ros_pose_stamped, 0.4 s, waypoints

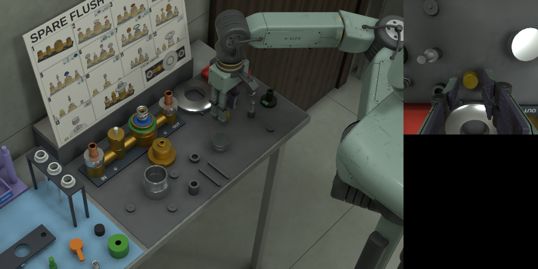R 635 -36 40, 0 0 -100, -3 100 0, 35. Camera -95 815 1246, 45 -47 -76, -70 -72 4
pose: {position: {x: 0.6355, y: -0.0360, z: 0.0396}, orientation: {x: -0.014, y: 1.000, z: 0.000, w: 0.000}}
gripper: {position: 0.0345}

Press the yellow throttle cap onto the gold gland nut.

pose: {position: {x: 0.6360, y: -0.0371, z: 0.0239}, orientation: {x: -0.013, y: 1.000, z: 0.000, w: 0.000}}
gripper: {position: 0.0176}
